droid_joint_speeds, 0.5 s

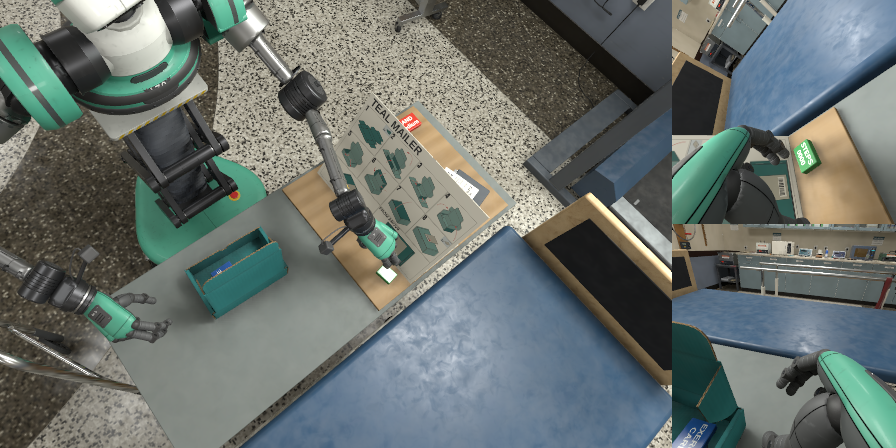R joints 1 68 3 114 79 -40 32, 511 -284 175, 16 57 -81, 99 -8 14, 49, tips 15 15 124, 24 79 126, 7 79 125, -10 40 66, -21 40 59. L joints 63 16 -41 60 11 -77 33, 693 212 96, -5 22 -97, -98 -21 0, 69, tips 15 -5 124, 24 -88 126, 6 -89 126, -10 -41 66, -21 -39 60. Torso joints 240. Base. Camera 815 -185 1141, -21 32 -92, 64 76 12

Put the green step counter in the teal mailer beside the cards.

[-0.08, 0.01, 0.07, 0.03, 0.00, 0.01, 0.01, 0.49, 0.000, 0.000, 0.000, 0.000, 0.000, 0.000, 0.000, 0.000, 0.000, 0.000, 0.000, 0.000, 0.000, 0.000, 0.000, -0.02, 0.03, 0.00, 0.07, 0.00, -0.03, 0.01, 0.29, 0.000, 0.000, 0.000, 0.000, 0.000, 0.000, 0.000, 0.000, 0.000, 0.000, 0.000, 0.000, 0.000, 0.000, 0.000, 0.000, 0.110, 0.000, 0.004]
